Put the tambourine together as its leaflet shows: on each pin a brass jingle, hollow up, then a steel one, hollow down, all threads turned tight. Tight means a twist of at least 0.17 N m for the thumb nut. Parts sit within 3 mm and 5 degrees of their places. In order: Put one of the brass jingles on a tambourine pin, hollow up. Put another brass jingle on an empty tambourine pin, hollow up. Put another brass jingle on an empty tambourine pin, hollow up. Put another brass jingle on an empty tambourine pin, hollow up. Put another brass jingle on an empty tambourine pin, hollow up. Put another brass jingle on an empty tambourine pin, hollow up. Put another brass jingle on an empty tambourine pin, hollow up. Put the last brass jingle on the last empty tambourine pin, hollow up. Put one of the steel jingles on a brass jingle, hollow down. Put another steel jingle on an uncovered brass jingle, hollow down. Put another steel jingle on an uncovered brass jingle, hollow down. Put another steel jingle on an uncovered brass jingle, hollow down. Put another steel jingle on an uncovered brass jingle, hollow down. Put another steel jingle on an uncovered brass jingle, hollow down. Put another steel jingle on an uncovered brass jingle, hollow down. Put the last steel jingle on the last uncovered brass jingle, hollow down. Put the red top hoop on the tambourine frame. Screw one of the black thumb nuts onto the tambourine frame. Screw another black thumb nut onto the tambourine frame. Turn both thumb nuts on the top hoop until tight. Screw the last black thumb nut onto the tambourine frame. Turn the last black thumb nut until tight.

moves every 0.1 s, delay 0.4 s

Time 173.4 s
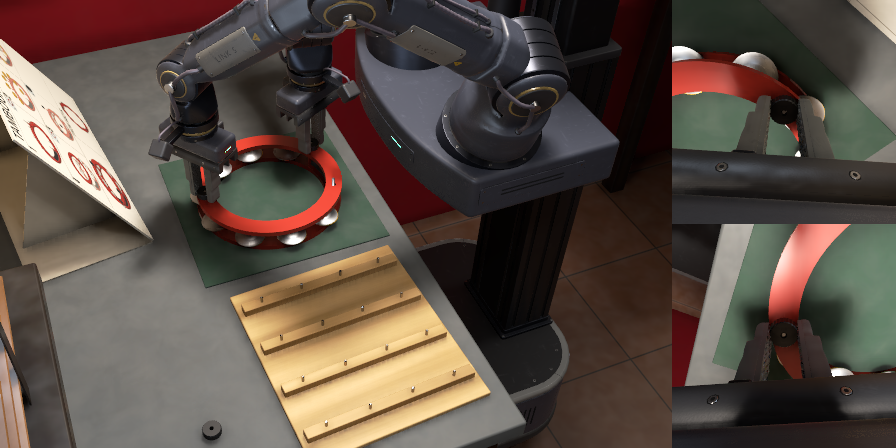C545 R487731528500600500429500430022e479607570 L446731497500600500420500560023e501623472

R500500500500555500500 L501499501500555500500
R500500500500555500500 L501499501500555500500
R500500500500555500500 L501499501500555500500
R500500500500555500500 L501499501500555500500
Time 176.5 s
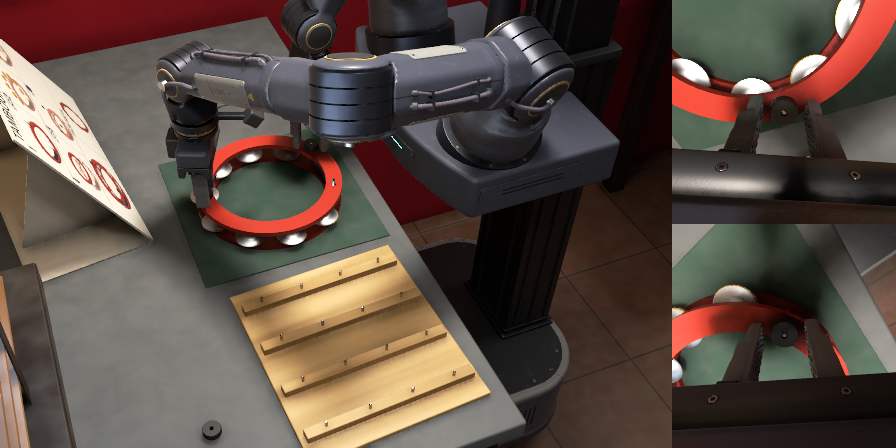C545 R487731527500600500600500491035e522604545 L446731497500600500505500400036e502647449

R500499500499445500500 L501499501500445500500
R500499501500445500500 L501499501500445500500
R501499501500445500500 L500499501500445500500e499491508
R501500501500446500500 L501499501500445500500
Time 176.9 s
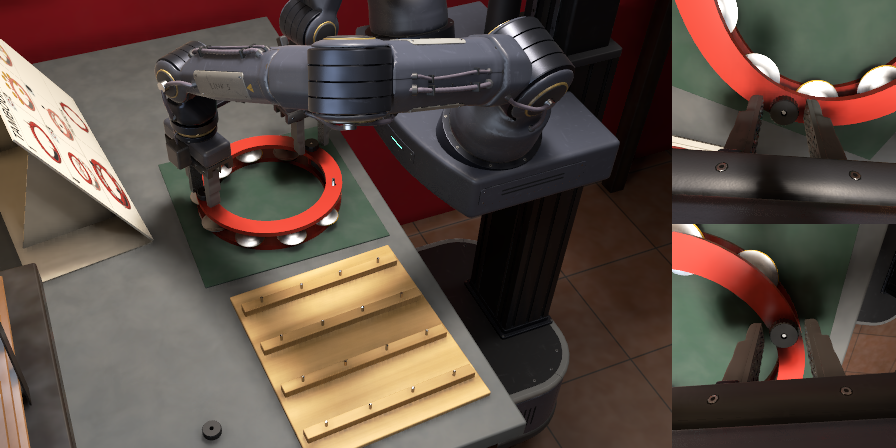C545 R487731528500600500578500562035e513602550 L446731497500600500573500432036e502642452

R501500501500446500500 L501499501500445500500
R501499500500446500500 L501499501500445500500e499491509
R501499500500446500500 L501499501500445500500
R500500501500446500500 L501500500500445499500
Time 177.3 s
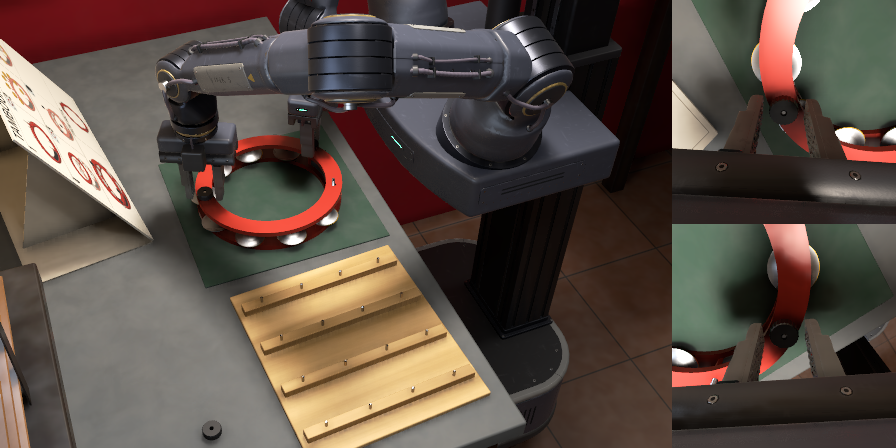C545 R487731528500600500520500598035e505601555 L446731497500600500600500494036e502638454

R501500501500447500500 L500499500500447500500
R501500501500445500500 L500499500500445500500
R501499501500446500500 L501499501500446500500e499492511
R501499501500446500500 L501499501500446500500
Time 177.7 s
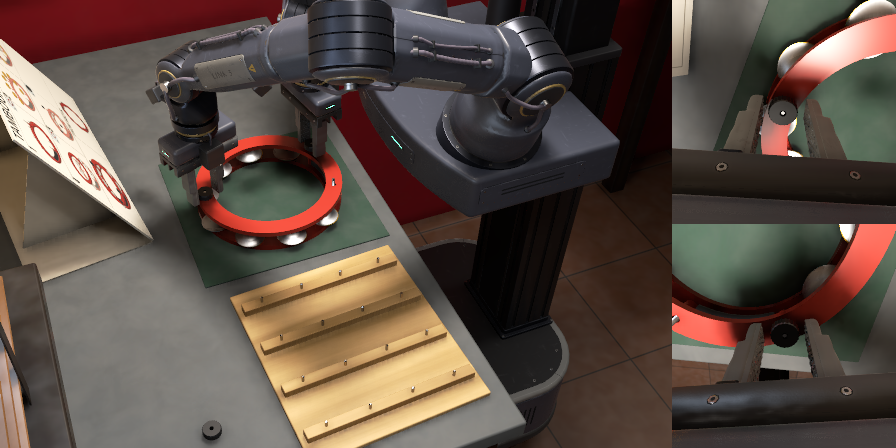C545 R487731527500600500436500577035e497601559 L446731497500600500567500574036e502633458

R501499500500446500500 L501499500500445500500
R501500501500445500500 L501499501500445500500
R500500501500446500500 L501499501500446500500e499492514
R501500501500446500500 L500499501500445500500
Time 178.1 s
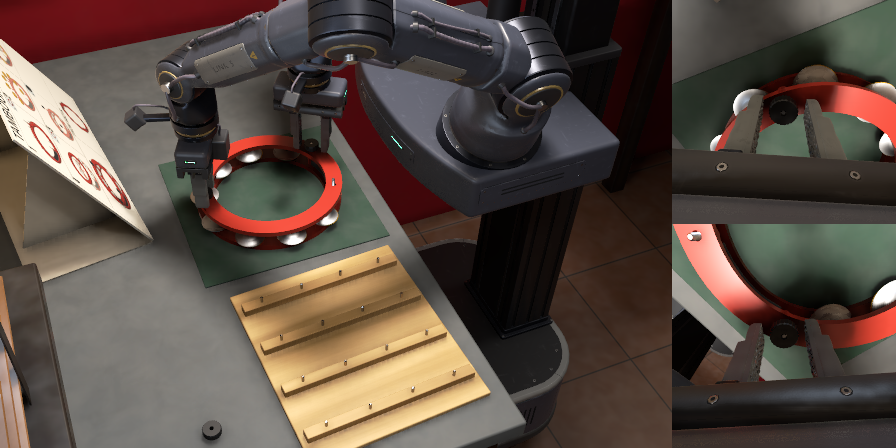C545 R487731527500600500402500520035e489603564 L446731497500600501506499600036e502629463

R501500500500447500500 L501500500500446500500
R501500500500446500500 L501499500500445500500
R500499500500445500500 L501499500500445500500
R501499501500445500500 L500499500500446500500e498494515
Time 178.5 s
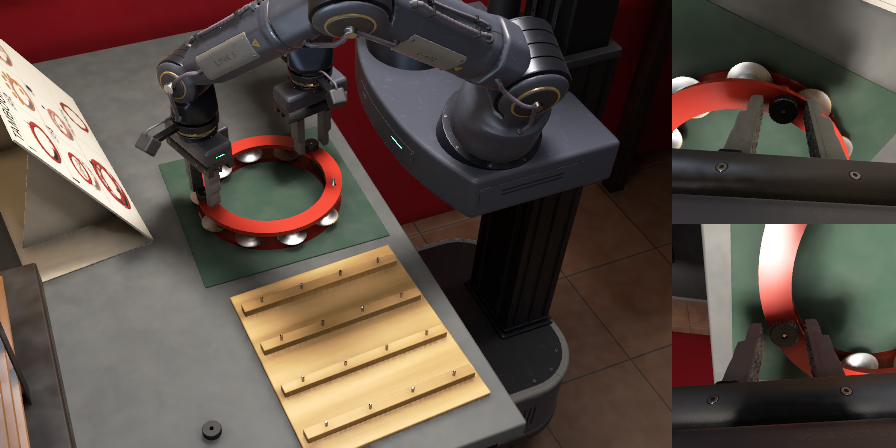C545 R487731528500600500423500436035e481606569 L446731497500600500426500568036e502624469

R501500501500446500500 L501500500500446500500
R501500500500450500500 L501500500500449500500
R501500500500467500500 L501499501500467500500
R501499500500487500500 L501499501500487500500
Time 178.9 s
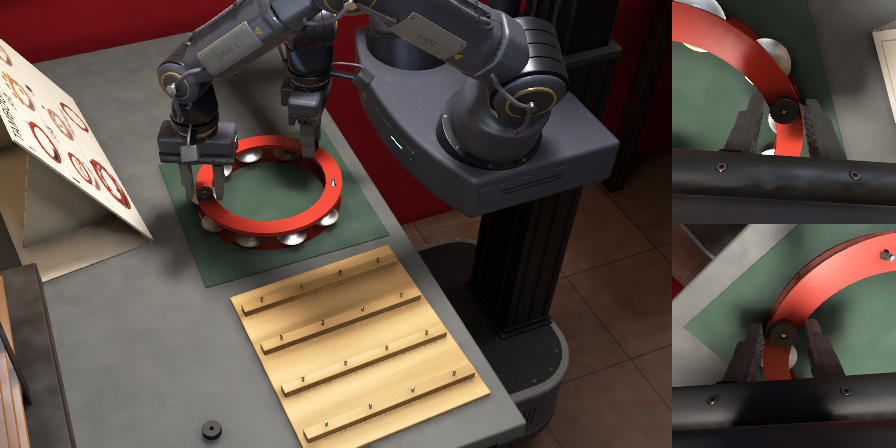C545 R487731528500600500480500402035e474610573 L446731497500600500400500505036e501620477

L501499500
R501499500500500500465 L501499500500500500465
hold
hold
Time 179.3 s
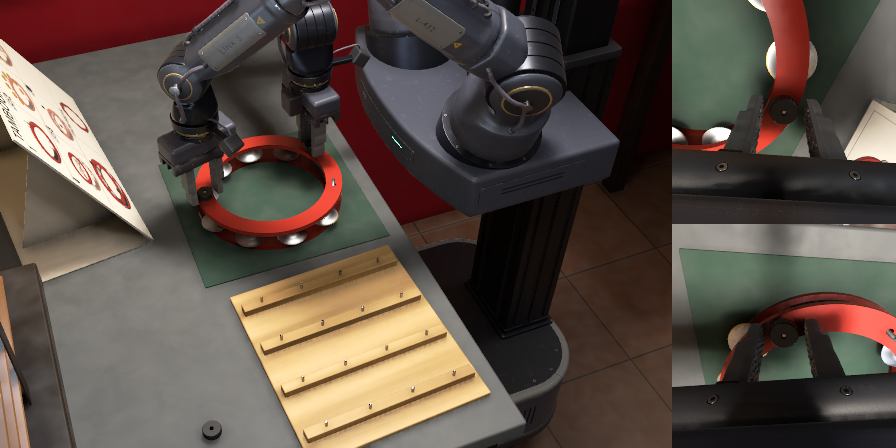C545 R487731528500600500551500414035e468614575 L446731497500600500422500437036e501618483

hold
hold
hold
hold
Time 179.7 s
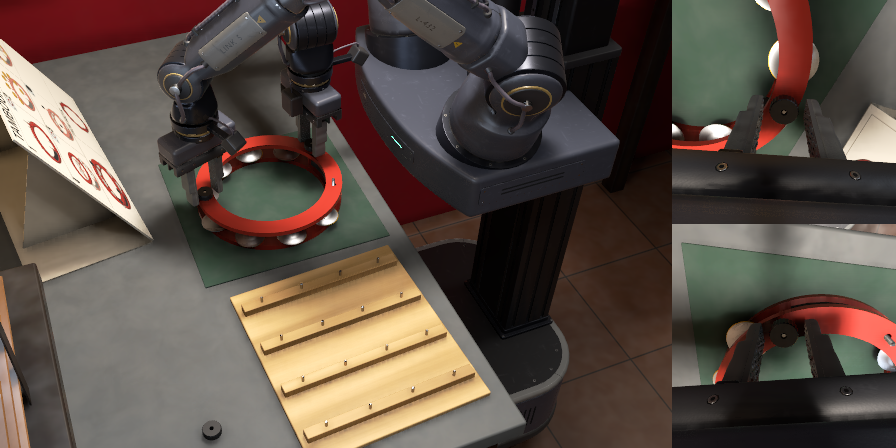C545 R487731528500600501555501417035e468614575 L446731497500600500426500433029e501618483

hold
R501500500500522500500 L501500501500522500500
R501500500500544500500 L501500501500544501500e500507483
R501500500500554500500 L501500501500554501500
R501500500500555500500 L501500500500555500500
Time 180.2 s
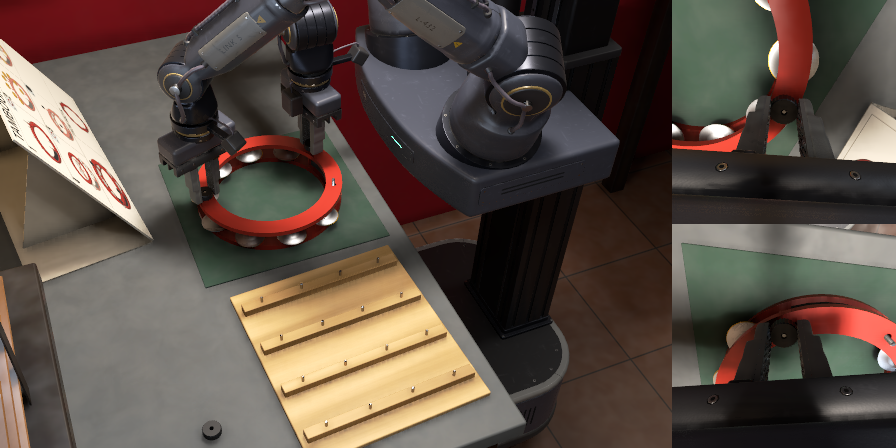C545 R487731528500600501555501416022e468614575 L446731497500600500426500433023e501618483

R501500500500555500500 L501500500500556500500
R501500501500554500500 L501500501500555500500e500511480
R501500501500554500500 L501500501500554500500
R501500501500555500500 L501500501500554500500
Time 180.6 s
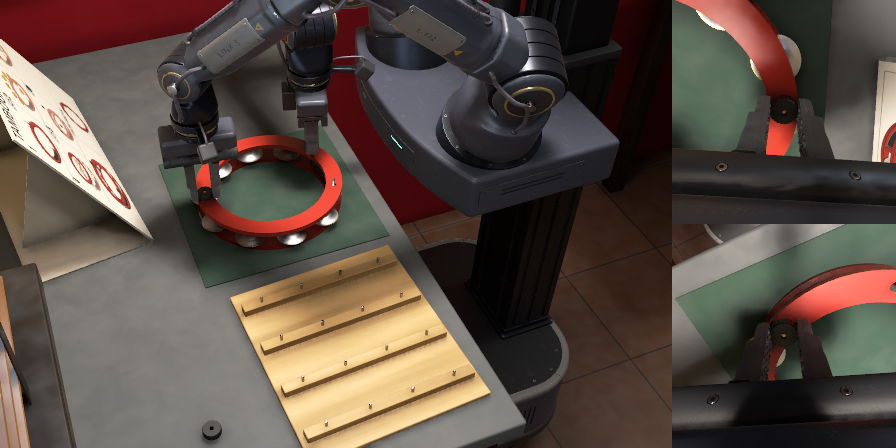C545 R487731528500600501499501400022e472611573 L446731497500600500401500486023e501620478

R501500501500555500500 L501500501500555500500
R501500500500555500500 L501500501500555500500
R501500500501554500500 L501500501500554500500e499513483
R501500500501553500500 L501500501500554500500
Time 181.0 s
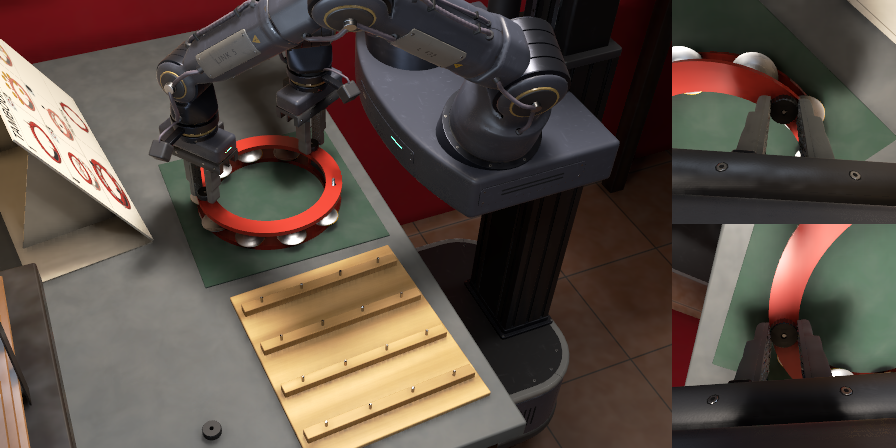C545 R487731528501600500429500430022e479607570 L446731497500600500420500560023e502623471

R501500501500554500500 L501500501500554500500
R500500501500555501500 L501500500500555500500
R500500501500555500500 L501500500500555500500
R500500501500554500500 L501500501500555500500e499515487
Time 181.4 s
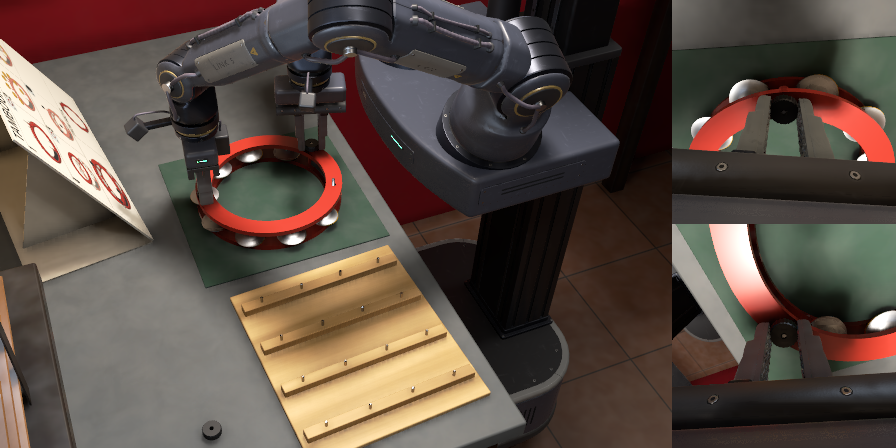C545 R487731528501600500400501492022e487604565 L446731497500600500477500597023e502628465

R500500501500555500500 L501500501500556500500
R500500501501554500500 L501500501500554500500
R500500500501555500500 L501500501500555500500
R500500500500554500500 L501500501500555500500e499514491
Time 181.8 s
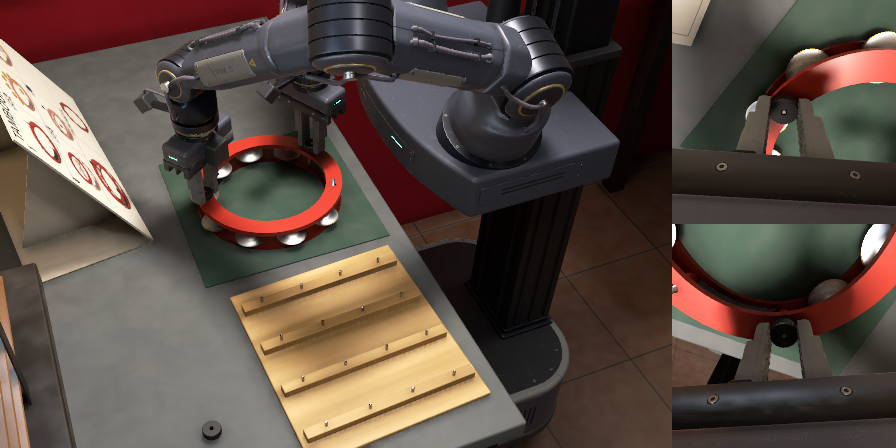C545 R487731528500600499430501572022e494602561 L446731497500600500560500580023e502632460

R500500500500553501500 L501500501500554500500
R500500500501555501500 L501500501500555500500
R500500501501555501500 L501500501500556500500
R500500501500554500500 L501500501500555500500e499513493
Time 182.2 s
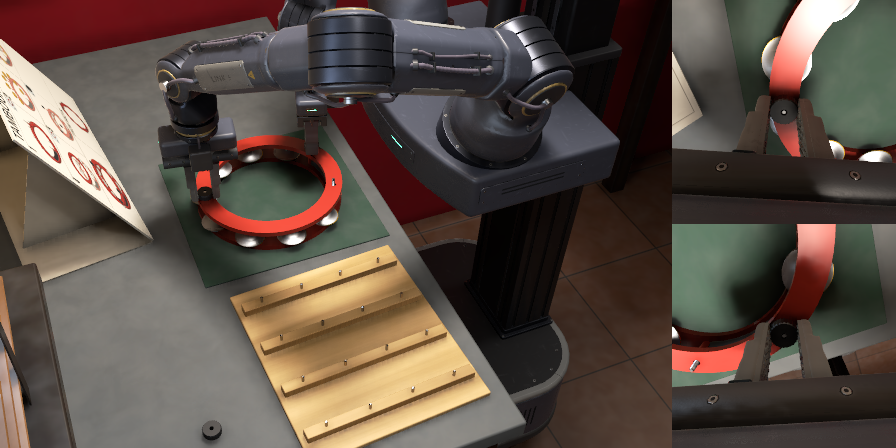C545 R487731528501600500501500600022e502601556 L446731497500600500599500514023e502637455

R500500501500555500500 L501500501500555500500
R500500500500554500500 L501500501500554500500
R500500500500555501500 L501500501500555500500e500512494
R500500500500551501513 L501500501500551500513
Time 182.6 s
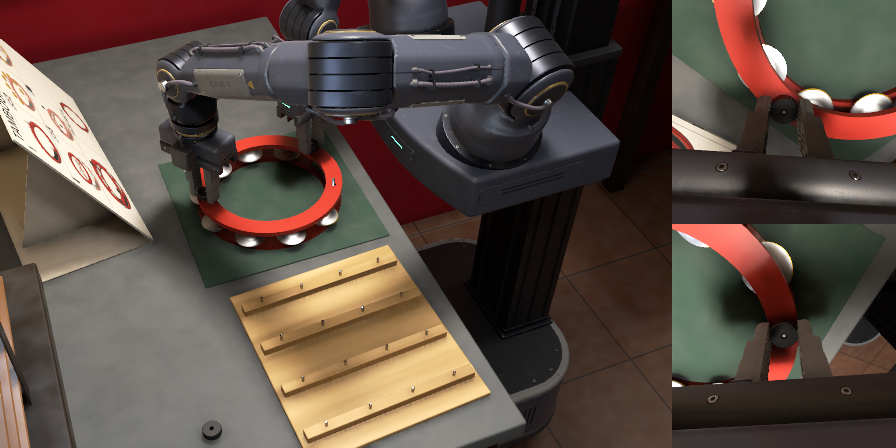C545 R487731528500600500572500570022e511601551 L446731497500600500580500439023e502641452

R500500500500532500500 L501500500500533500500
hold
hold
hold
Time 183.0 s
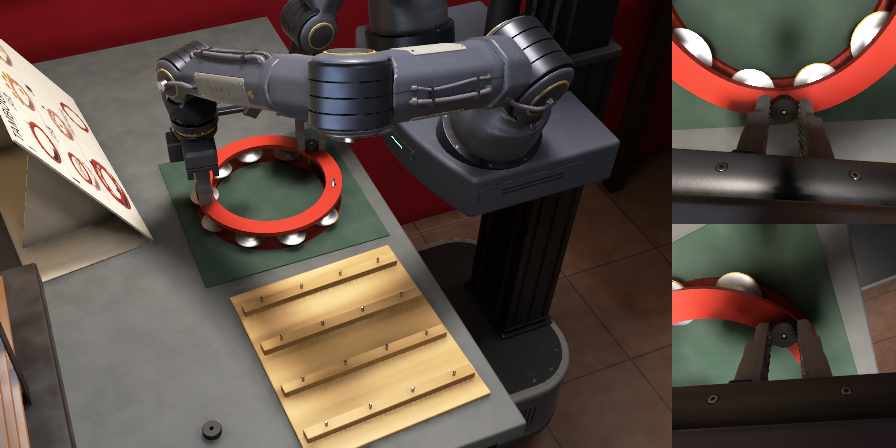C545 R487731528500600500600500499022e520603546 L446731497500600500514500401023e502646449

hold
hold
hold
R501500501500478500500 L501499501500478500500
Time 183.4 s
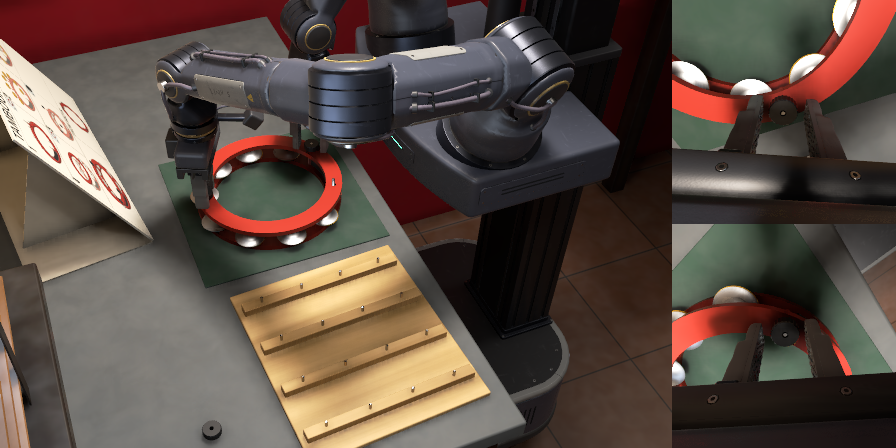C545 R487731527500600500598500479035e523605544 L446732497500600500494500400036e502648449

R501500501500457500500 L501499501499457500500e499494504
R501499501500446501500 L500499501499446500500
R501499501500446500500 L500499501500446500500
R501499501500446500500 L501499501500445501500
R500500501500446500500 L501499501500445500500e500491506
R501500501500445500500 L501499501500445500500
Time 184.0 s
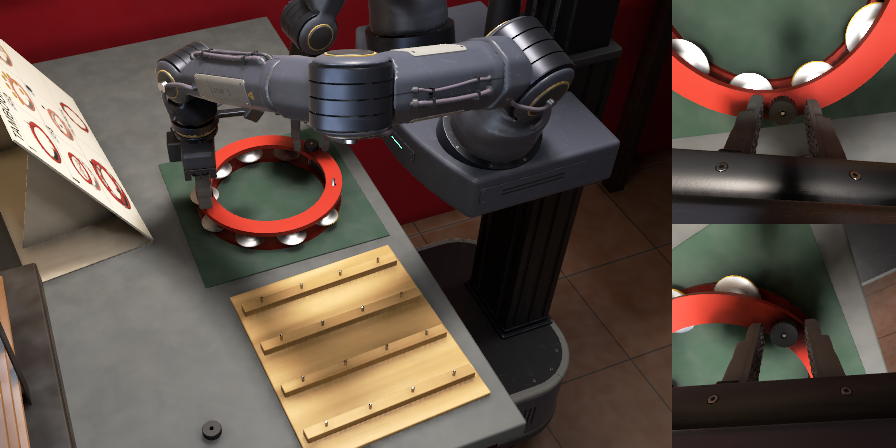C545 R487731527500600500600500509035e519604546 L446732497500600500524500403036e502646449

R501499501500446500500 L501499501500446500500
R501499500500446500500 L501499501500446500500e499491507
R501499501500445500500 L501499501500445500500
R500500501500446500500 L500500501500445500500
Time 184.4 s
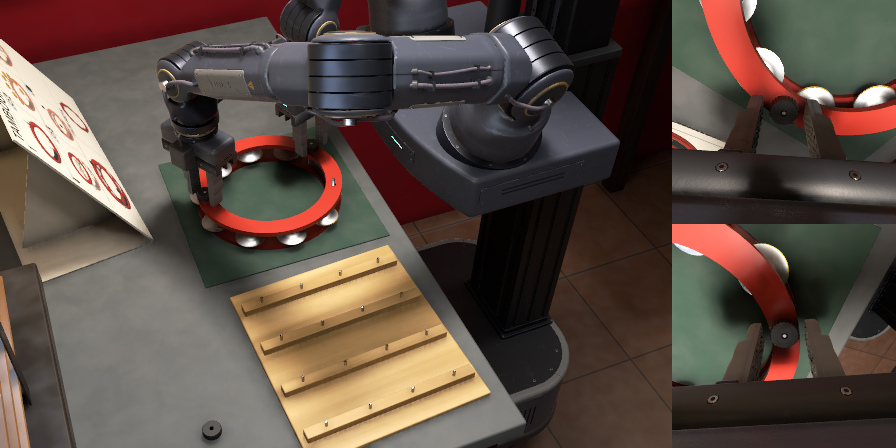C545 R487731527500600500564500577035e511602551 L446731497500600500586500448036e502641452

R500500501500446500500 L500499501500445500500e499491509
R501499501500445500500 L500499501500445500500
R501499500500446500500 L501499500500445499500
R501500501500447500500 L501499501500446500500
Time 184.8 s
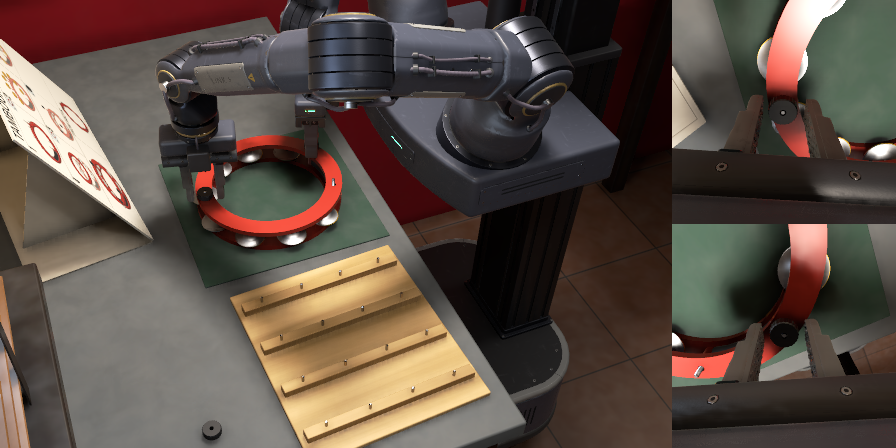C545 R488731527500600500491500600035e503601556 L446732497500600500597500523036e502637455

R501500501500446500500 L501499500500445500500e500490510
R501499501500446500500e476506513 L501499501500446500500
R501499500500445500500 L501499501500444500500
R500500500500446500500 L500499501500445500500
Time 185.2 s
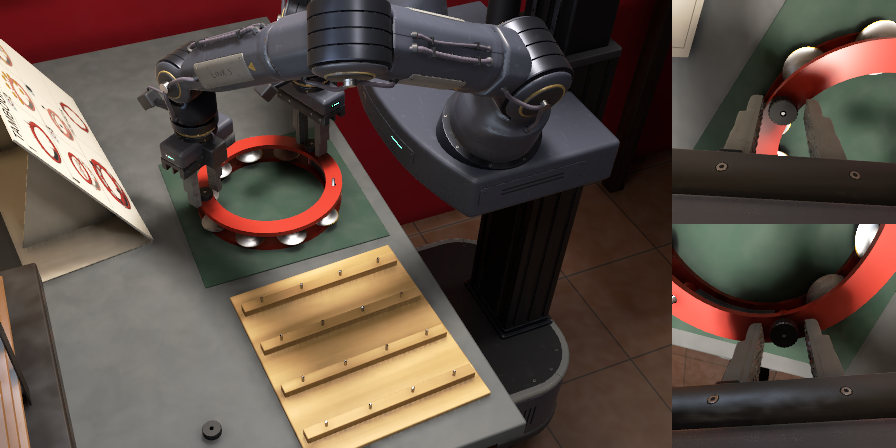C545 R487731528500600500430500571035e495602560 L446732497500600500561500580036e502633459

R501500501500450500500 L501499501500450500500
R501500501500468500500 L501499500500468500500
R501499501500487500500 L501499500500487500500
hold
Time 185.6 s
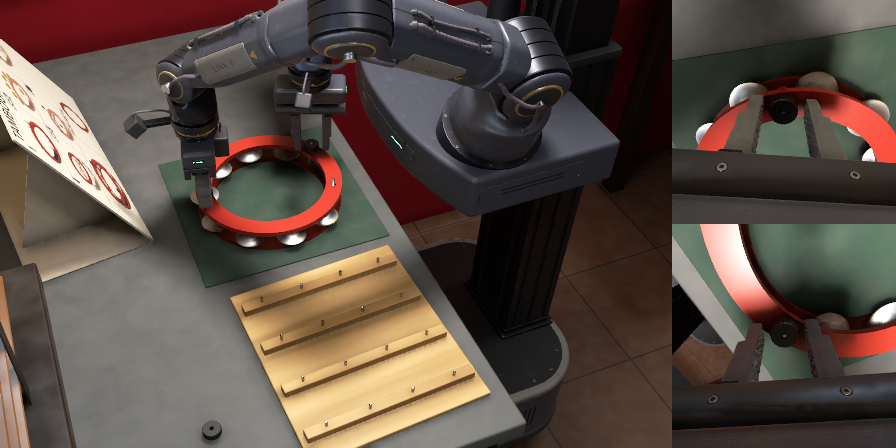C545 R487731527500600500400500490035e486604565 L446731497500600500476500597036e502628464

R501499500500501500465 L501500501500500500465
L501500501
hold
hold
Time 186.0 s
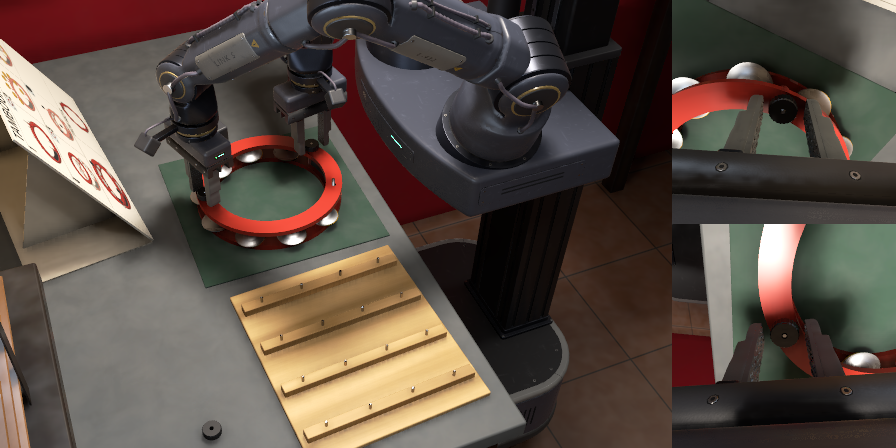C545 R487731528500600500417500445035e481606568 L446731497500600500433500575036e501625468

hold
hold
hold
hold
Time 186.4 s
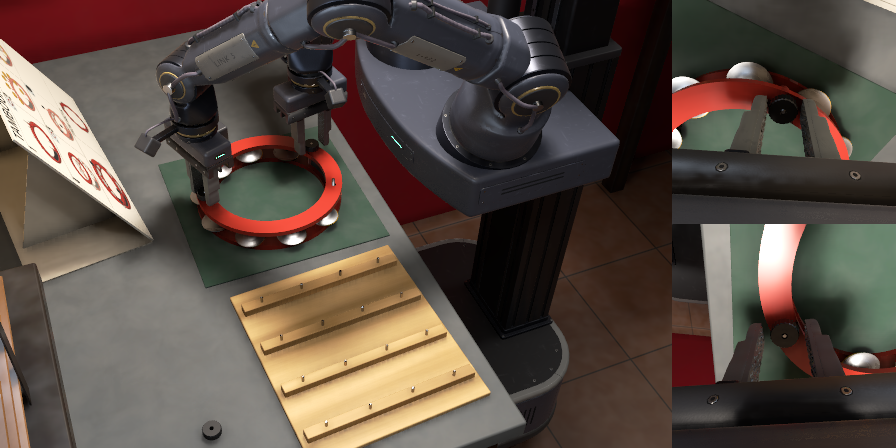C545 R488731528500600500416500445035e481606568 L446732497500600500433500575023e501625468

R501500501500521500500 L501499500500523500500e500508490
R501500501500542500500 L501499500500546500500
R501500501500553500500 L501499500500557500500
R501500501500552500500 L500499500500556500500
R501500501500552500500 L500499501500557500500
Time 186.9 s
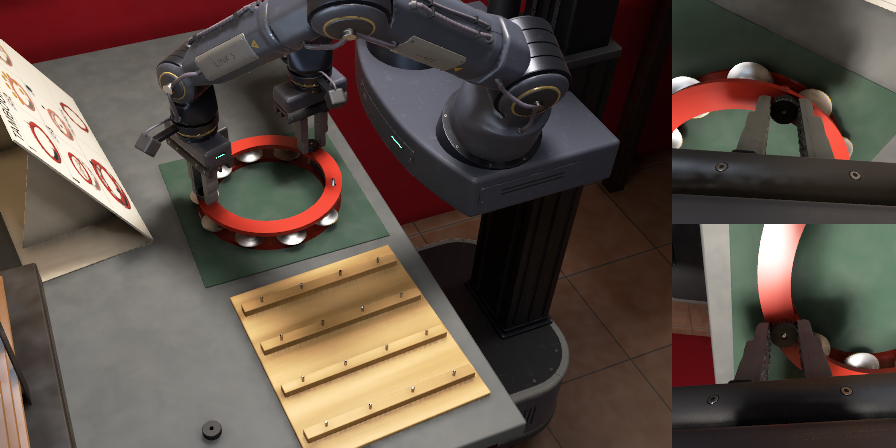C545 R487731527500600500416500446022e481606568 L446732498500600500433500575023e501625469

R501500501500551500500 L500499501500556500500e499514486
R501500501500552500500 L501499500500556500500
R501500501500553500500 L501499500500557500500
R501500500500553500500 L501499500500558500500
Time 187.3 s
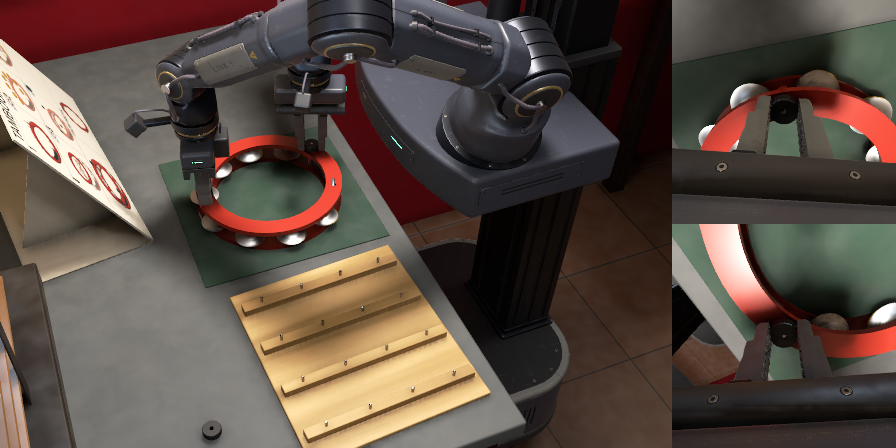C545 R487731527500600500400500510022e488603565 L446732497500600500500500600023e502629463

R501500500500553500500 L501499501500558500500e500514489
R501500500500552500500 L501499501500556500500
R501500501500552500500 L501499501500557500500
R501500501500552500500 L501499501500558500500
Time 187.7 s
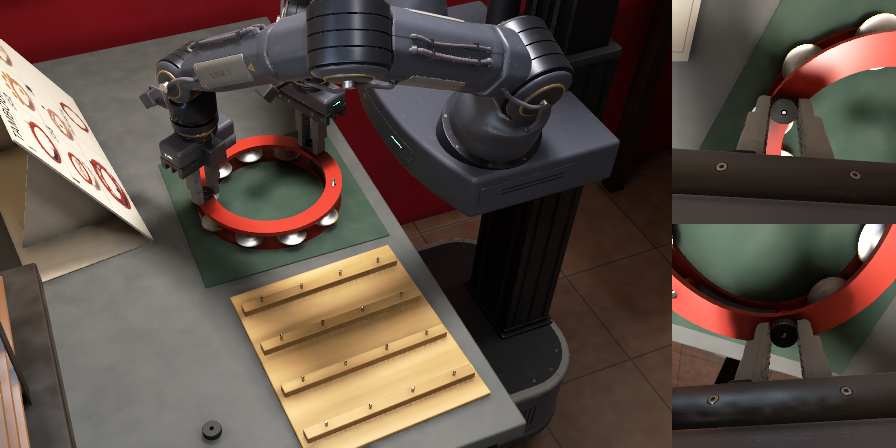C545 R487731528500600500427500568022e496601560 L446732497501600500564500577023e502634458

R501500501500553500500 L501499501500558500500e500514491
R501500501500552500500 L501499501500557500500
R500500501500552500500 L501499501500556500500
R500500501500552500500 L501499501500556500500
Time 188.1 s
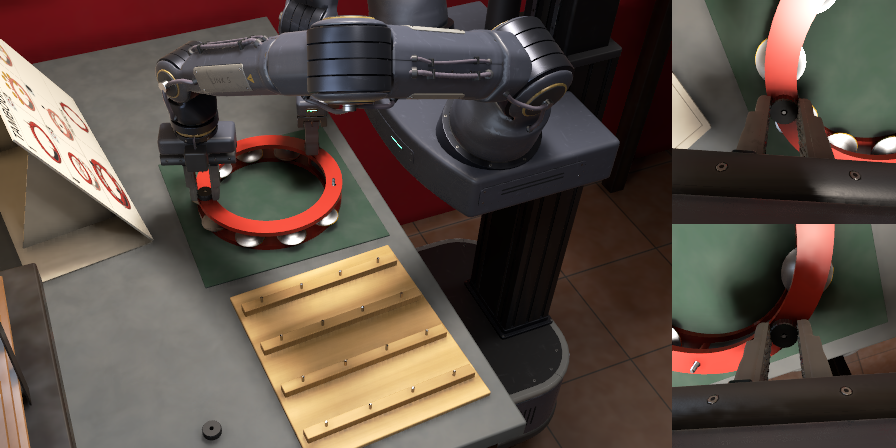C545 R487731527500600500503500600022e503601556 L446732497500600500600500495023e502639454

R500500501500549500500 L501499500500553500500e500512493
R500500500500532500500 L501499500500535500500
L502500500500516500500
R500500501500503501500 L502499500
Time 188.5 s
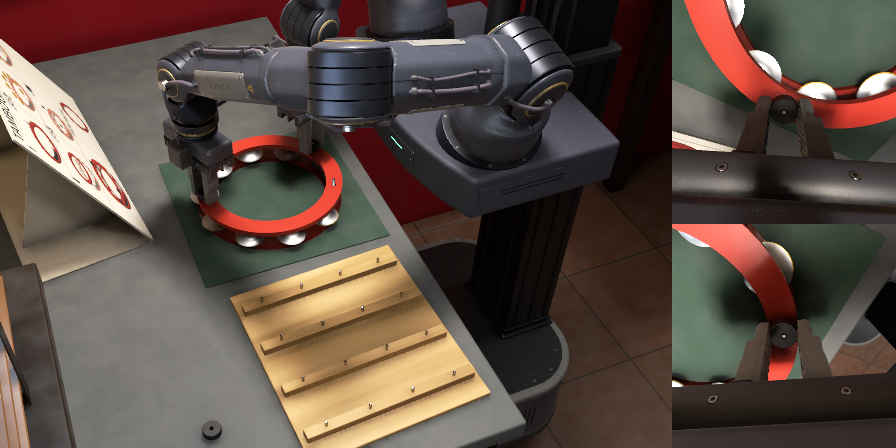C545 R488731528500600500564500577022e511601551 L446732497500600499571500430023e502644451

hold
hold
hold
R500500501500499500517 L502499500500500499517
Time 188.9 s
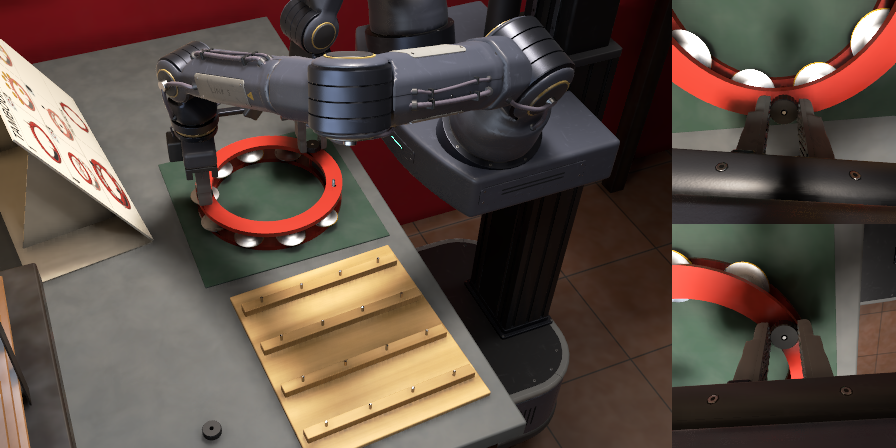C545 R488731527500600500595500531023e516602548 L446732497499600500519500402023e502647449

hold
hold
L501499501499500500500
hold
hold
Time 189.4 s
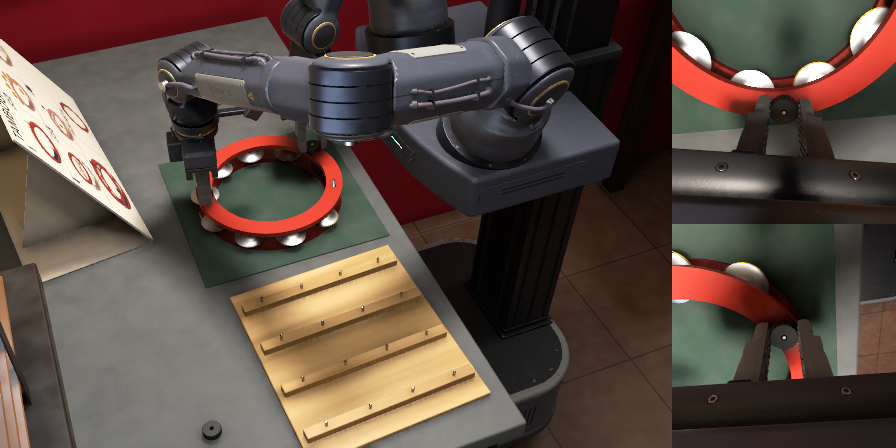C545 R488731527500600500595500531023e516602548 L446732497500600500519500402023e502647449

R500498501 L501498500
R500488501 L502489496
R499477499500497501500 L502481490500497500500
R496475496500482501500 L503481479500482500500
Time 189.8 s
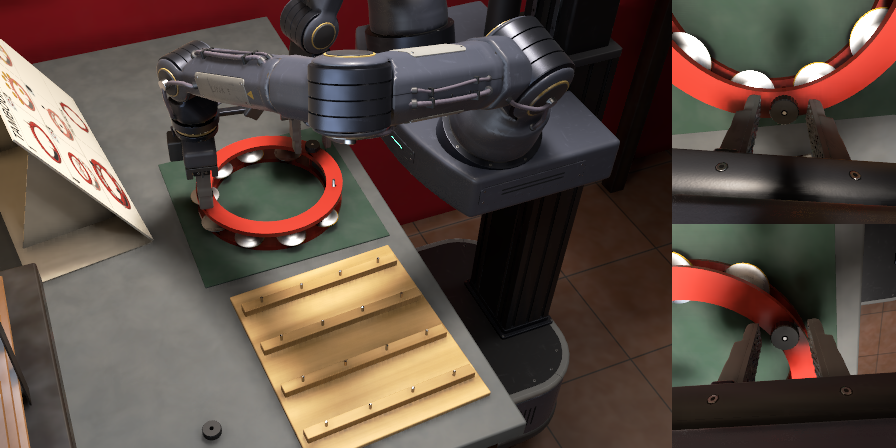C545 R488731527500600500595500531040e516602548 L446732497500600499519499402040e502646449

R491479493500465500500 L505487468500466500500
R484486489500456500500 L506494459500457500500e522490484
R480492486500455500500 L506498457500456500500e521494484
R478496485500455500500 L506499456500456500500
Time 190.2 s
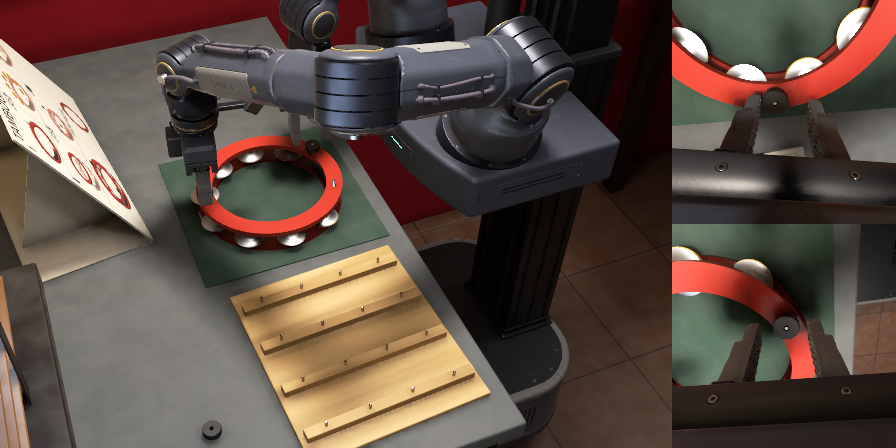C545 R487725527499600500594501535040e519600551 L447727494500600499522499403040e504644448

R477498483500454500500 L506499454500455500500
R477499484500455500500 L507500455500456500500
R477500484500455500500 L506499455500456500500
R477500484500456500500 L506499456500456500500e515497492
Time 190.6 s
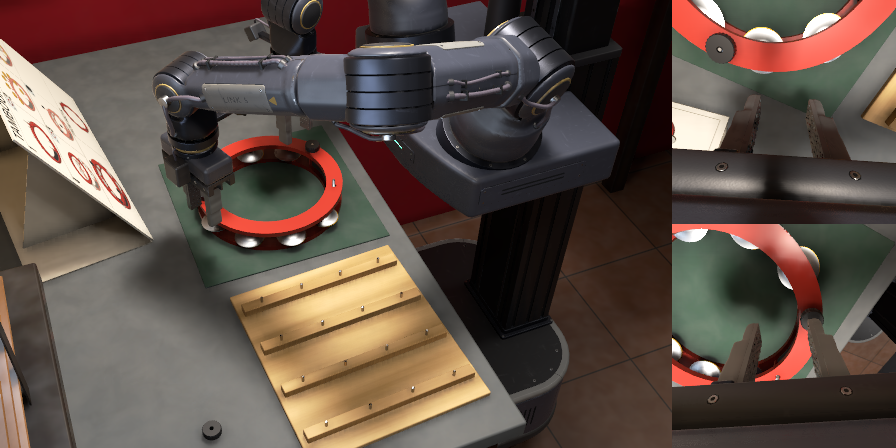C545 R480720522500600500556500583040e513598557 L449724477500600499574500433040e512640443

R478500484500455500500 L506499456500456500500e513499492
R478499484499455500500 L507499455500456500500e511499493
R477499484499454500500 L507499454499455500500e509499495
R477500484500454500500 L507499455499455500500
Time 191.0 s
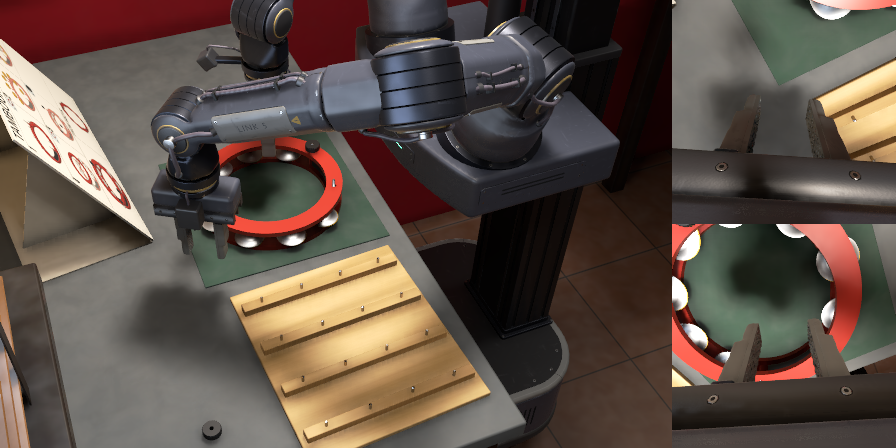C545 R470720515500600500494500600040e500601557 L451724458500600500600500490040e520636438

R478500484500455500500 L506499456500456500500
R480501486499454500500 L506498454500455500500
R482502487499455500500 L506499455500456500500
R484504489500455501500 L506499456500456500500
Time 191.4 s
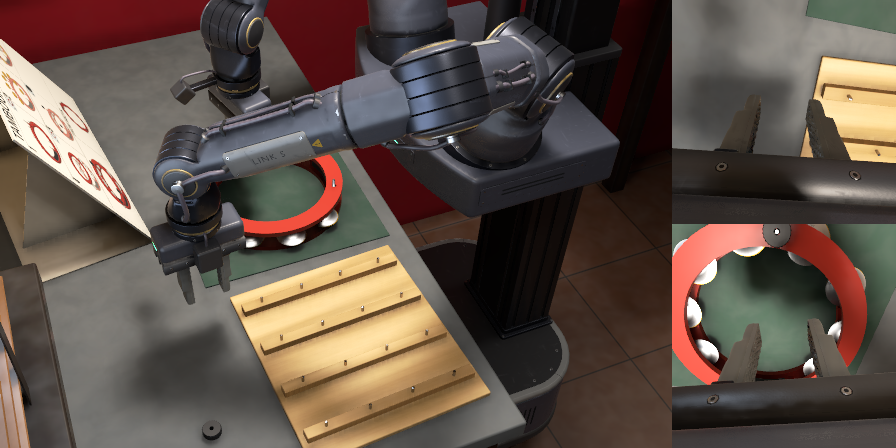C545 R461720508501600500435500576040e489606558 L454725439500600500586500552040e525635435

R485505490500457501500 L507501456500456500500e499511494
R487509492499468500500 L507503457499456500500e496515493
R490512494499483500500 L506507460499456500500
R495509497500493500500 L504513468500455500500
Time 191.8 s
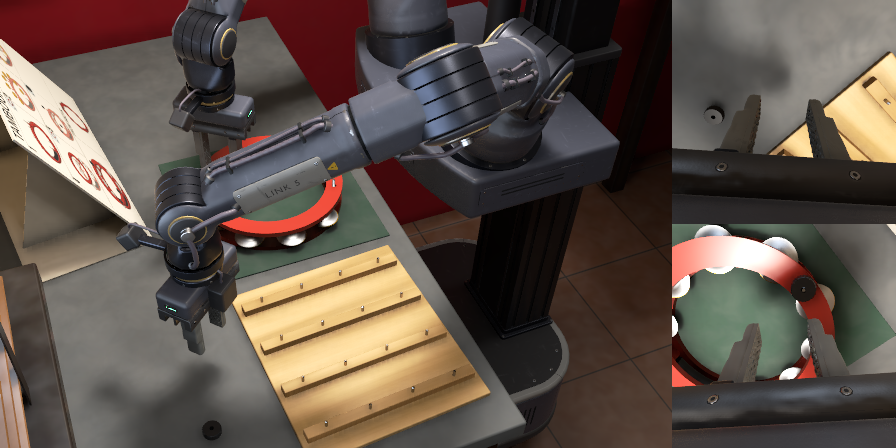C545 R452721501501600500402501521040e478613558 L456724420500600501538499593040e528635434

R499502499 L503519479500458500500
L502521490500471500500
L501520497499485500500
L501512501
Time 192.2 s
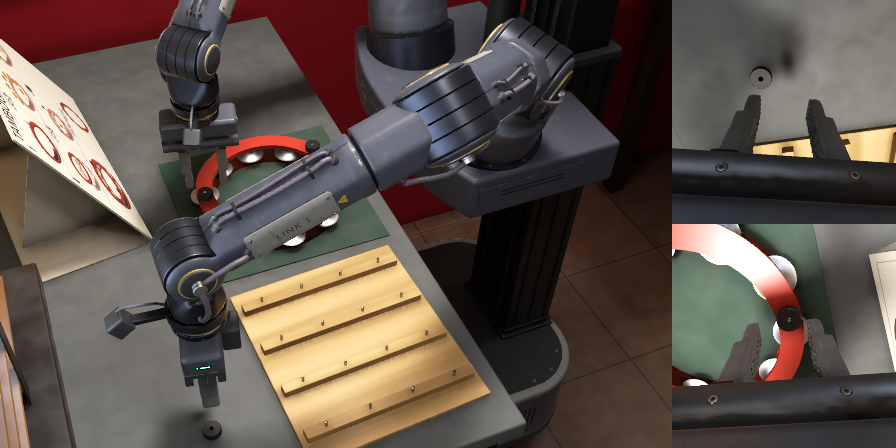C545 R447725498501600500402501483040e472620557 L459727402500600501474499597040e527640432

hold
L500499501
hold
hold
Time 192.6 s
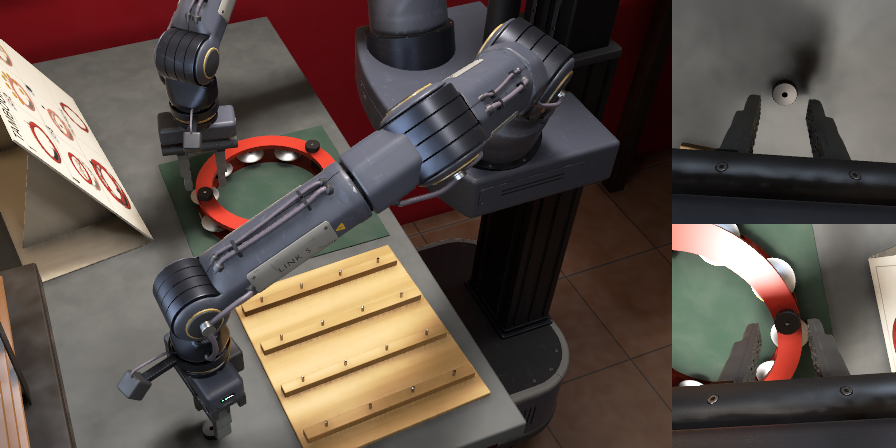C545 R447725497501600500402501482040e471621556 L459736398500600501442500581040e524646431

R500507501 L500505501
R499513501 L499512501
R498515501 L499515500
R499511501 L499511500
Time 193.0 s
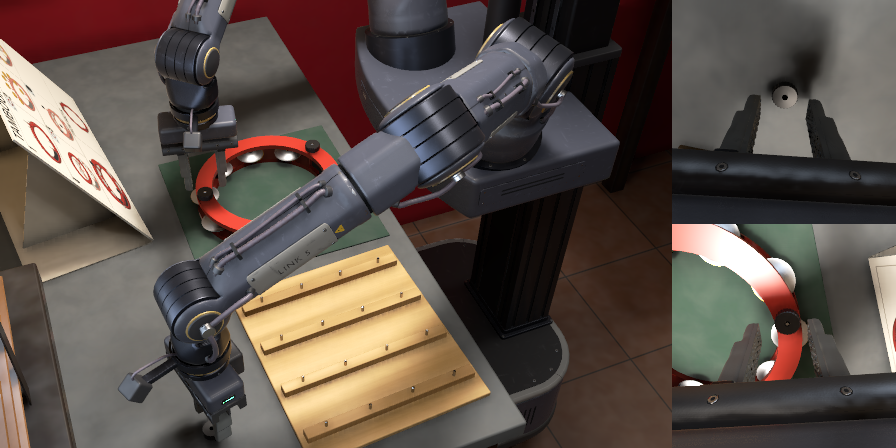C545 R447725497501600500402501482040e471621556 L459736398500600500442500581040e524647431

R500506502 L500505501
hold
hold
R501499501499500501460 L501499501500500500460
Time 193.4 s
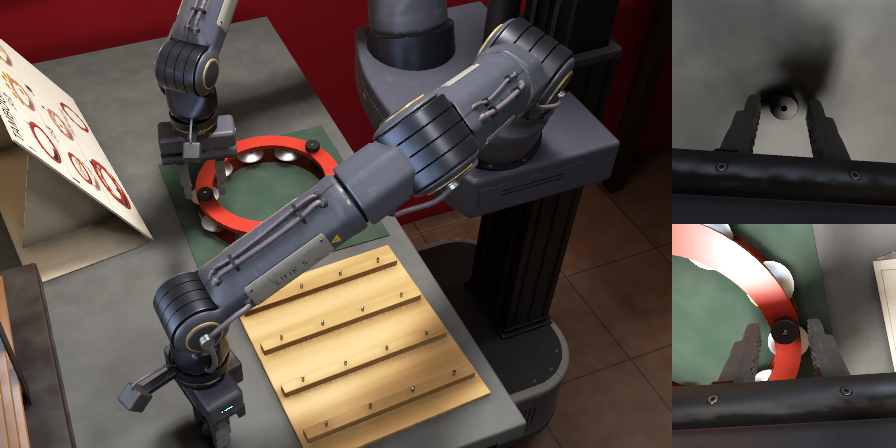C545 R446730497501600500402501482040e470623555 L459740397500600500442500581040e522649431

hold
R501499501500500500500
R500499501
hold
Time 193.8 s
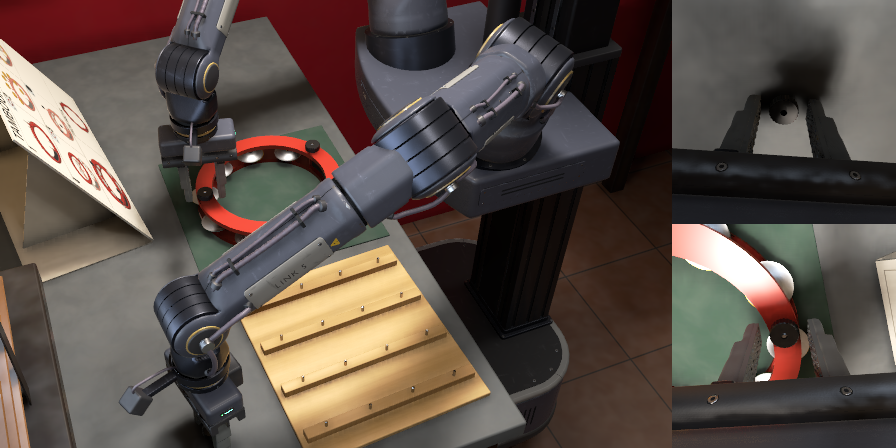C545 R446731497500600500402501482040e470624554 L458742397500600500442500581040e522650431

hold
L500496501
L500487501
L500476501
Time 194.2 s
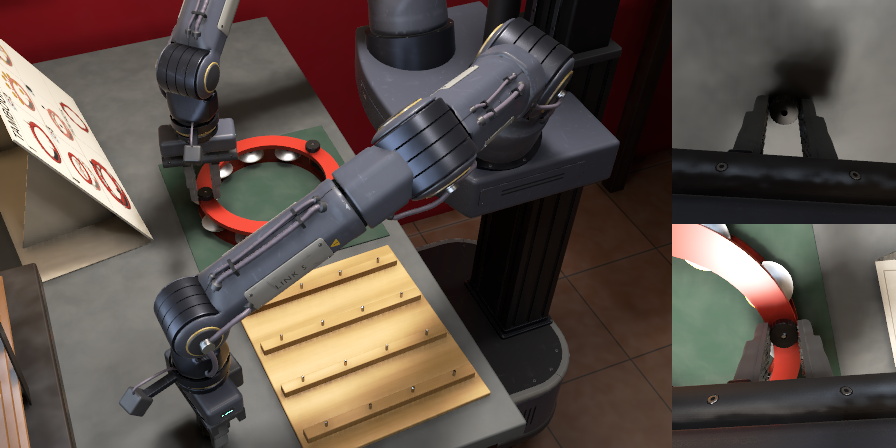C545 R446731497500600500402500482023e470624554 L459742397500600501442500581024e522651431

L501469502
L501470502
L501480501
hold
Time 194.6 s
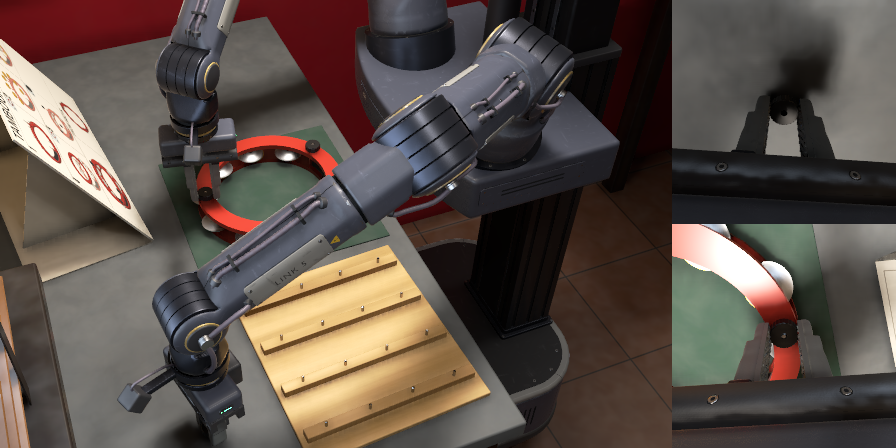C545 R446731497500600500402500482023e470624554 L458739397500600500442500581023e522650431

hold
hold
L502489505499495500500
L504481510499491500500e507486502
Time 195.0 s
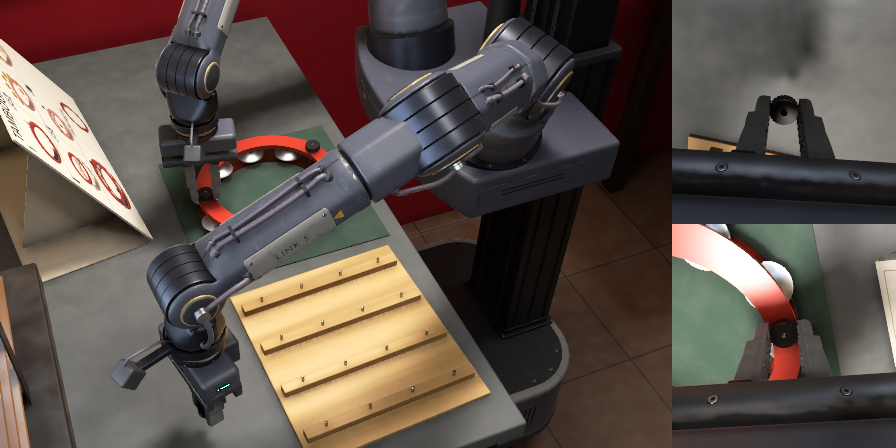C545 R446731497500600500402500482023e470624554 L459729397500600500442500581023e524644432

L507480520500486500500
L512487530500483500500
L515491539500481500500
L516495542500481500500
L517497544501480500500
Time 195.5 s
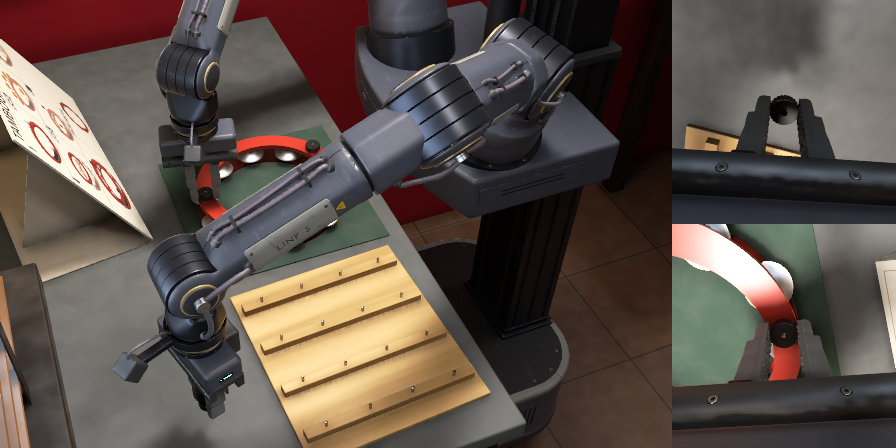C545 R446731497500600500402500482023e470624554 L459727398500600500438500579023e525640433

L516498544501481500500
L517499544500481500500
L517499545500480500500
L517499544500480500500
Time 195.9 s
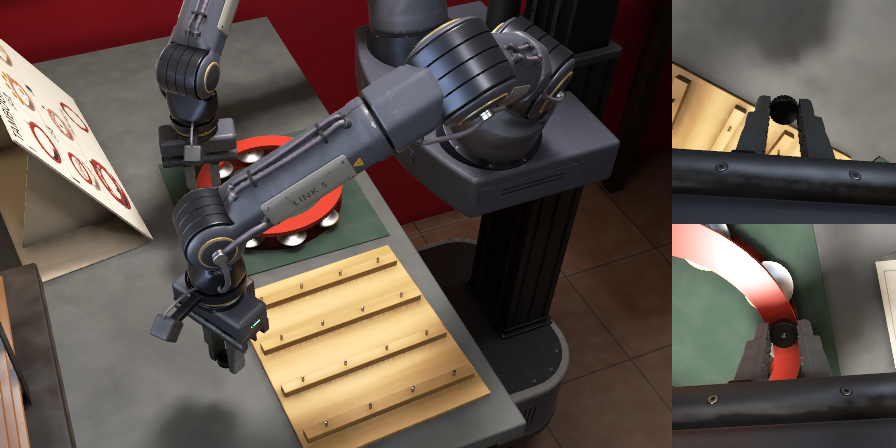C545 R446731497500600500402500482023e470624554 L464722413500600499419500559023e531628437

L516499543500481500500
L516499544500481500500e504485515
L517498544501481500500
L517498543501481500500
